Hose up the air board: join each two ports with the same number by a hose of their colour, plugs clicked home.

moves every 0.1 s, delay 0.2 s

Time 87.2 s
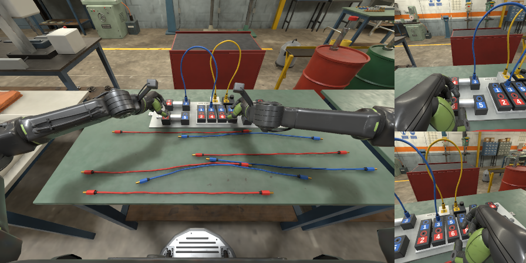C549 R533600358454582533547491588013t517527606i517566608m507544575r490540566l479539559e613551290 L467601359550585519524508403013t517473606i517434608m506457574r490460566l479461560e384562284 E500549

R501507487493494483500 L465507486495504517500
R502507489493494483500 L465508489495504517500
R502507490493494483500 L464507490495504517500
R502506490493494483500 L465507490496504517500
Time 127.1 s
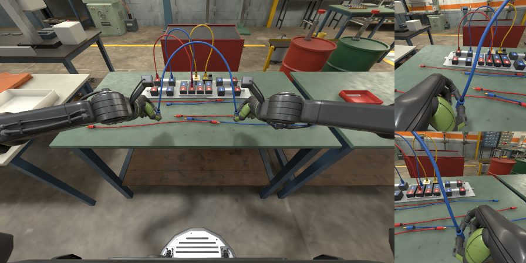C549 R536594352452584525547500588003t518534607i519558608m507545562r490544556l478541551e617546285 L466594352548584526547500412003t518466607i518442608m507454562r490456555l478458551e384554285 E500549

B502501500
B509504500
B520509500
R498500503500500500500 L499501502 B532514500
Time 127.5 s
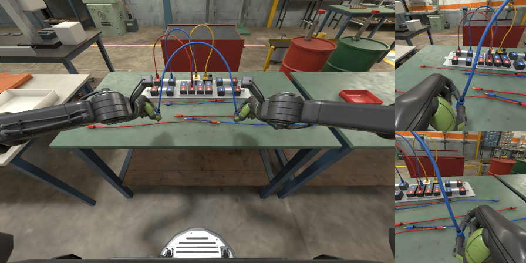C549 R536593352452584526547500588003t518534607i519558608m507545562r490544556l478541551e616546287 L466593352548584526547500412003t518466607i518442608m507454562r490456555l478458551e384554286 E500549

B542517500
R497501504 B549520501
Rt502511494 B551522501
B550522501
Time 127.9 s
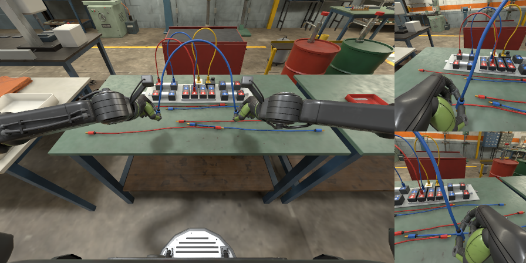C549 R536593353452584526547500588003t518534607i519558608m507545562r490544556l478541551e615546289 L466593353548584526547500412003t518466607i518442608m507454562r490456555l478458551e383554289 E500549

B546519500
B539516500
B529513500
B518508500
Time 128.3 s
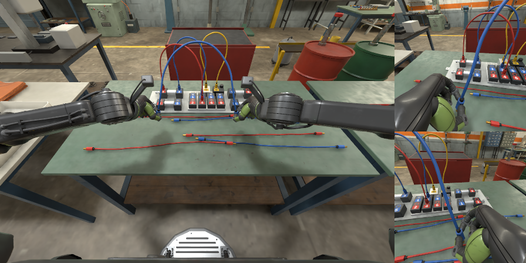C549 R536594351452584525547500588003t518534607i519558608m507545562r490544556l478541551e618545284 L466594351548584525547500412003t518466607i518442608m507454562r490456555l478458551e385554283 E500549

hold
hold
hold
hold
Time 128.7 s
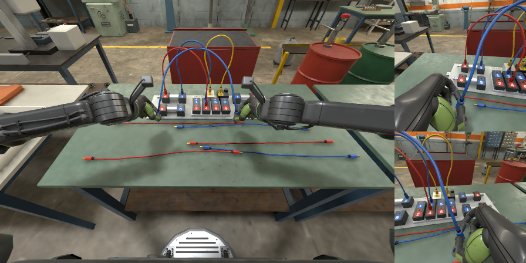C549 R536593351452584526547500588003t518534607i519558608m507545562r490544556l478541551e618545284 L466593351548584525547500412003t518466607i518442608m507454562r490456555l478458551e385554284 E500549

hold
hold
hold
hold
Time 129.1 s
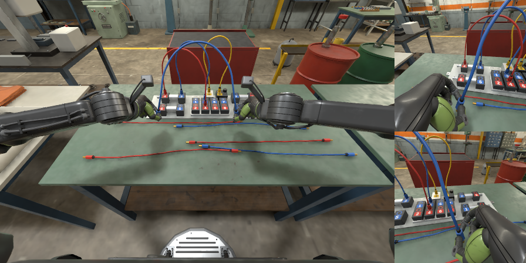C549 R536594352452584526547500588003t518534607i519558608m507545562r490544556l478541551e617546285 L466594352548584525547500412003t518466607i518442608m507454562r490456555l478458551e385554285 E500549

hold
hold
hold
hold
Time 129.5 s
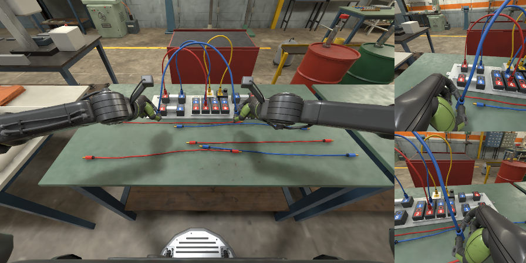C549 R536593352452584526547500588003t518534607i519558608m507545562r490544556l478541551e617546285 L466594352548584526547500412003t518466607i518442608m507454562r490456555l478458551e384554285 E500549

hold
R500500511501501500500t502511494 L500501507501499500500
R501502524501502500500i501491495 L500502515501498500500t501489494i502509496m500501500r499500501
R502503538502503499500t502510495 L499504524501497500500
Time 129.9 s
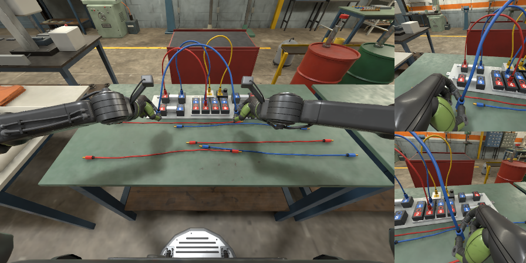C549 R536594354452584526547500588003t519534607i519558608m507545562r490544556l478541551e616546286 L466594353548584526547500412003t518466607i518442608m507454562r490456555l478458551e385555286 E500549

R502504546503504499500i501492496 L499504530502496501500i501508496
R502504549503505500500t501511494i501491496 L499505533503496501500
R502503549503505500500t501513493i502490495e477502521 L500504532503496500500t501488493i501510494e514503514
R501504549503504500500t501514492i502488494 L501505532503496500500t501489494i502509495e516501515
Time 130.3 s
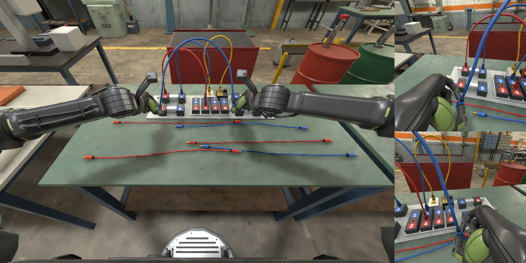C549 R537596371454583530551497586003t520534607i519558608m507545562r490544556l478541551e609548294 L466596364546584530551502414003t518466607i519442608m507455562r489456556l478458551e390557291 E500549

R499506549503504499500t501516491i502486492 L502506533503496500500t501487493i502511494
R493511545502503499500t501518489i501484490 L508511534502497501500t502486492i503512493
R486514542502502500500t501519488i502483489 L514515534501498501500t502484491i503514492
R483518535 L517518531t502482489i502516490
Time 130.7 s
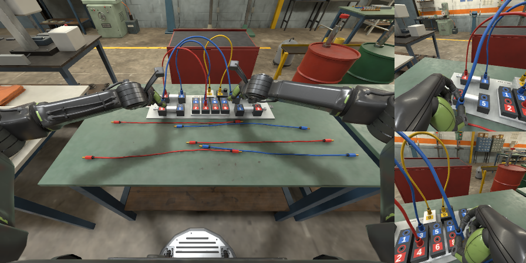C549 R536599395456583536557494582003t520534607i519558608m507545562r490544556l478541551e597550303 L467600382544583535556506417003t518466607i520442608m507455562r489456556l478458551e398558298 E500549

R482519527t502519488 L518518527t502481488i500517489
R482517521 L519518521e529507515
R482515517 L519515517e527507512
R483511513 L517509513t503481488e525508510
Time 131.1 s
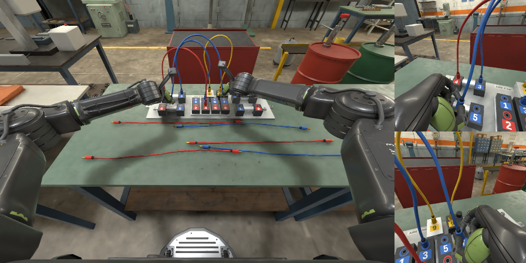C549 R529607407456582537557494582003t520534607i519558608m507545562r490544556l478541551e581556309 L474607393543583536557506418002t517466607i519442608m507455562r489456556l478458551e411562304 E500549

R485506510 L515506510e522506508
R488502507t501517489i502485491 L513502507t503483489i502515490e517501506
R490501504t500513492i501489494l500501499 L510501504t502487492i501511493r500500499e514502505
R495499501t500509495i501493497 L505498502t502491495i501508496m500499500l500500499
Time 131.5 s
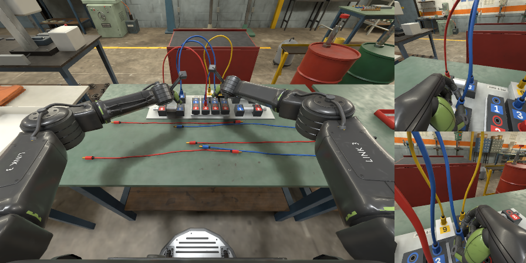C549 R522612414456582537557494582003t520534607i519558608m507545562r490544556l478541551e571560312 L482613399543583536557506418002t518466607i519442608m507455562r489456556l478458551e419565308 E500549

Lt501491495
Ll501500500
Rl500500501
hold
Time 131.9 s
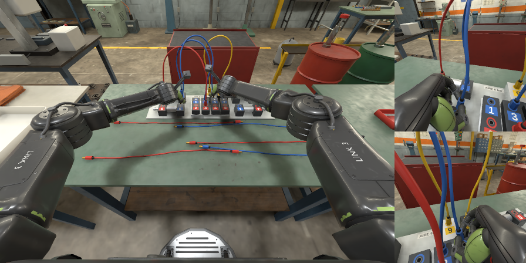C549 R520612414456582537557493582003t520534607i520558608m507545562r490544556l478542550e569560312 L483612400543583536557506418003t519466607i519442608m507454562r490457555l477458550e421565308 E500549

hold
hold
hold
hold
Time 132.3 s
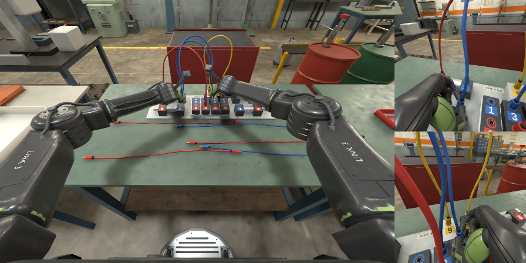C549 R520612415456582537557493582003t519534607i520558608m507545562r490544556l478542551e569560312 L483613400543583536557506418003t519466607i519442608m507454562r490457555l478458551e421565308 E500549

R502500497 L500503497
R503501496 L499507496
R503504496 L498508496
R502505497 L498507497
R502506497 L498504497
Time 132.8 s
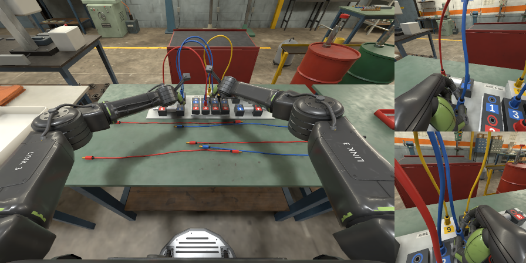C549 R521613414456582537557493582003t519534607i520558608m507545562r490544556l478542551e570560312 L482615399543583536557506418003t519466607i519442608m507454562r490457555l478458551e420567308 E500549

R502506497 L497501497
R502504497 L495501497
R503501497 L495501497t500490494i501509495m500501500
R504501497t500510494i500491495 L497501497t500488493i501510494
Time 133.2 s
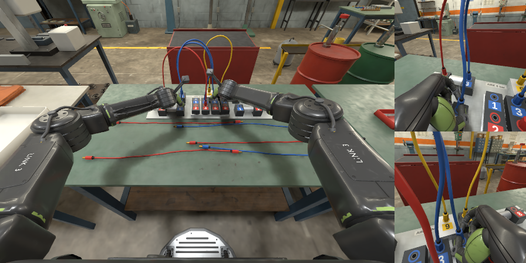C549 R522616413456582538557493582003t520534607i520558608m507545562r490544556l478542551e570562312 L481616399543582536557506418003t519466607i519442608m507454562r490457555l478458551e419567308 E500549

R504502497t500512493i500490494 Lt500486492i502512493
R503502497t500514492i501488493 Lt500484491i502513492
Rt500515491i503487492 Lt500483490i502515491
Rt500517490i503485491 Lt501482490
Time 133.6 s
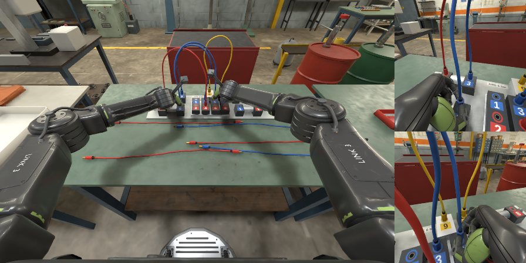C549 R523616413456582538557493582003t520534606i518558608m507545562r490544556l478542551e572562312 L481617398544582536557506418002t519466606i524442608m507455562r490457555l478458551e418568307 E500549

hold
hold
hold
R501502499t500520487i502482488l501499500 L499501500t504480487i503518488r500500501
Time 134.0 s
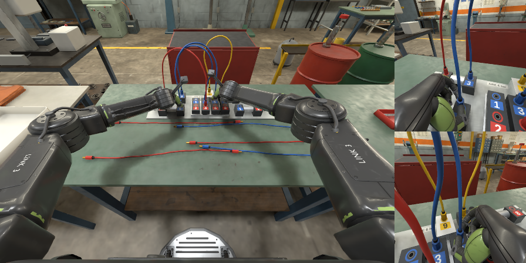C549 R523616413456582538557493582003t520534606i520558608m507545562r490544556l478542551e572562312 L480616398544582536557506418002t517466607i520442608m507455562r490457555l478458551e418568307 E500549

R501503500t501525483i504478484 L499502500t504475482i504522483
R501505500i504477483 L499505500t504474482i505523483
R501508499499500499500t501526482 L500507500499500500500
R501510499 L500509500
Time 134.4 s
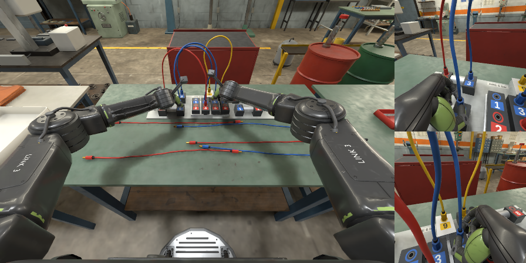C549 R523616414456582538557493582003t521534606i518558608m507545562r490544556l478542551e571562312 L480617399544582536557506418003t519466607i518442608m507455562r490457556l478458551e419568308 E500549

R501512499 L500510501t503474481
R501510499i506476483 L500508500
L500507500
hold
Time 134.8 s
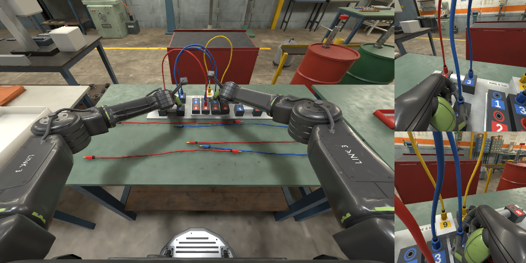C549 R523617414456582538557493582003t521534607i518558608m507545562r490544556l478542551e571563313 L480618399544582536557506418002t520466607i518442608m507455562r490457556l478458551e419569308 E500549

hold
hold
R501506499t500523485i505479486 L501504500t501477485i504520486
R500503499t500510495i502490495 L501502499t500490494i502509495
R500501499500500500500t500499500i500501500 L502500499t500501500i500499500
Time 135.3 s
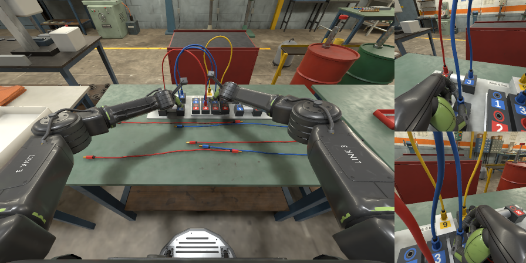C549 R523617414456582538557493582003t521534607i518558608m507545562r490544556l478542551e570563313 L480618400544582536557506418002t520466607i518442608m507455562r490457556l478458551e419569309 E500549

R500500498t500497500i500503500 L502499499501500500500t500503500i499497500
Rt500495501i499505500 L502499499501500500500t500505501i499495500
Rt498495500i499506500m500499504r500498503l500499503 L501498498t499506500i499494500m500501504r500502503l501502502
Rt497497500i499504500m500498507r500499503 Lt499502500m500501506r500501503l500501502
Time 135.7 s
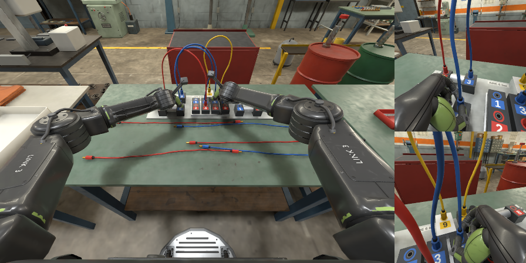C549 R523618413457582537557493582006t521532607i518560608m507545562r490544556l478542551e571562312 L480618398544582536557506418006t519468607i518440608m507455562r490457556l478458551e419569307 E500549

Rt498500499m500498507r500498506l501498506 Li500498500m500500506r500502506l500501504
Rt499501500m500500506r500499504l500499503 Lt499499500m500500506r500501504l500501503
R500499499t499501500i500499500m499500505 Li500501500m500500506r500500504l501502504
R499493500r500500502l500500502 L500494499r500500502l501501503e501493502
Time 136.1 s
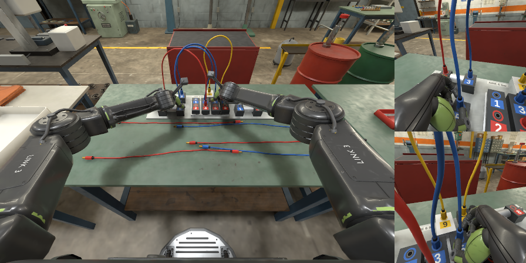C549 R523617413457582537557493582010t518529606i517565608m507543570r490541562l479539556e571562312 L481618398544582536557506418011t518471607i518435608m507456570r490459562l478460555e419569307 E500549

R497482500m500500502 L501484500r500500502l501501504e501488503
R497480499r500500502 L501481500r500500502l500500502e501491502
R499488498r500500502l501500502 L501489498r500500502
Lr500501501l500500501
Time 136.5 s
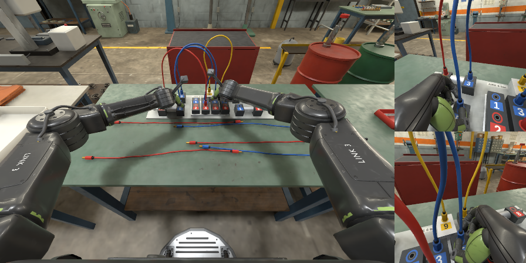C549 R522613413456582537557493582009t518529607i517565608m506543574r490541563l478539558e571559312 L481614398544582536557506418010t518471607i518435608m507456574r490459564l479461559e418565307 E500549

Rr500499501
Rt500505500i501495500r500499501 Lt500495500i501505500
R500499499
Ri501495500 Li501505500
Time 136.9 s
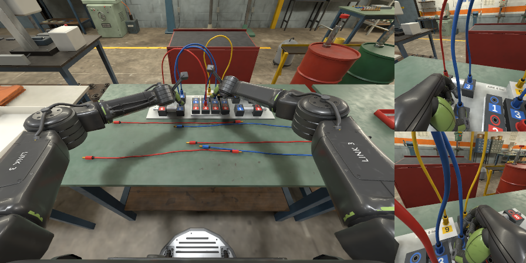C549 R522612413456582537557493582008t518531607i518563608m506543574r490540566l479539560e572559312 L481613398544582536557506418009t518470607i518437608m507456574r490460566l478461560e418565307 E500549

Ri500498500 Lt500498500i500502500
hold
Rt500500498i500497498l500500499 Lt500502499i500502499
Rt500501500i500499500l500499500 Lt500498498i501506498m500500499r500500499l501500498
Rt500502498i500496498m500500499r500500499l500500499 Lt500500499i500501499m499500500r500500501l501500500
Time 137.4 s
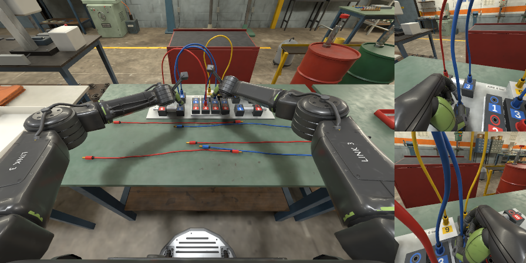C549 R522612413456582537557493582001t518535606i518558608m506543574r490540566l479539559e571559312 L481613398544582536557506418002t518466607i518441608m507456574r490460566l478461560e418565307 E500549

R500501498t500499500i500500501m500500501r499500500l500500501 L500500499t501494498i501505498m500500499r500500498l500499498
R500504498t500500501i500502501m500500501 L501504499t500500501i499497501m500500501r500500501l500500501
R500506498r500500501 L501506499
R501506498 L501507499499500501500r500500501
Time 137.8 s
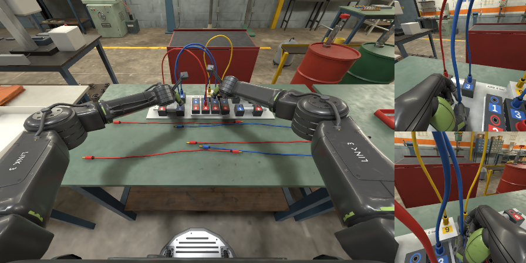C549 R522612413456582537557493582000t518535605i519557608m507543574r490540566l479539559e571560312 L481613398544582536557506418000t518464605i519444607m506456573r490460565l479461558e418565308 E500549

R501508499t499503501 L500507499t500497499i501504498r500500499l500500499
R501511499499501499500t499503501 L500510500t500493497i502509496m500500497r500500497l500500497
R501514499 L500513500t500490495i502512494l501500497
R501519499t499498500i500497499m500500499r500500499l500500499 L500517500499500501500m500500497r500500497l501499497
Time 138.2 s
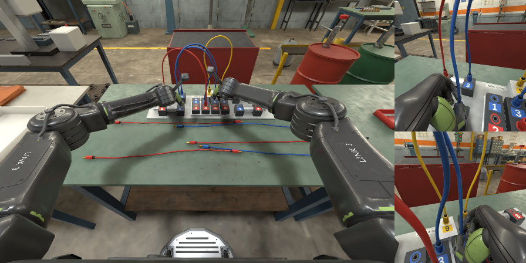C549 R522613414457582538557492582000t519539605i519560608m507543575r490540566l479539560e570561313 L481614399543582536557506418000t520463604i519443606m507456573r490460565l479461558e419566309 E500549

R501523500498500499500t499502498i501493497m500500497r500500497l500500498 L500521500i502511495m500500497r500500497
R501525500497500499500t499506497i502489496l501500497 L501524500t499490496m500500497r500500497l501500498
R501525499t498508498m500500497r500500497 L501522501497499501500m500500497r500500497l500500498
Rm500500497r500500497l501501497
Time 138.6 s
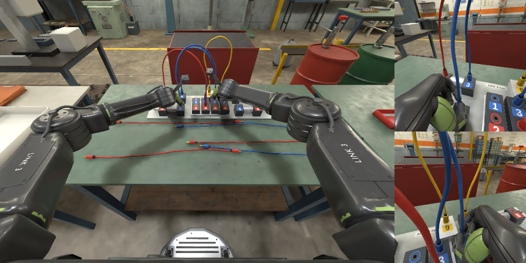C549 R522615415457582538557492582000t521539603i519558605m507543573r490540564l478539559e569563314 L481616401543582537557507418000t520463604i519443606m507456570r490460561l479460555e420568310 E500549

Rt498508498m500500497r500500497 Lm500500497r500499497l500500498
Rm500500497r500500497l500500498
Rm500500497r500500497l500500498 Lm500500497r500499498l500499498
R501519501 L500520500498500501500
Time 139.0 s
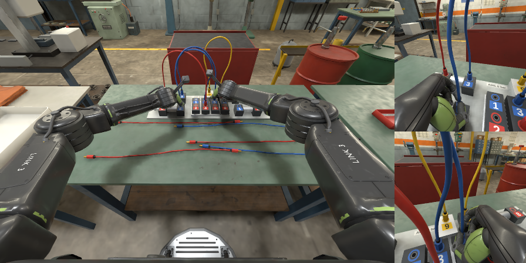C549 R522615416457582538557492582000t521539603i521558605m507543568r490540560l479540555e569563315 L481616401543583537557507418000t520463604i519443606m507456565r490459558l479460553e421568311 E500549

R501514501m500500497r500501498l500501498 L500515500498500500500
R501508501498500500500 L500509500t499491497i502510497m500499499r500499499
R502502501499500501500t497503500i499494499m500500501r500500501l500500501 L500503500499500500500t498495498i501506498m500500502r500500501l500500501
R503496500t497494502i499502501m500500506r500499504l501498503 L499497500500500499500t497504501i499496501m500500506r500501506l501501505
R506493497t497489504i499509502m500500509r500500507l500499505 L496494497t497509502i498490501m499499508l500501505e492493498
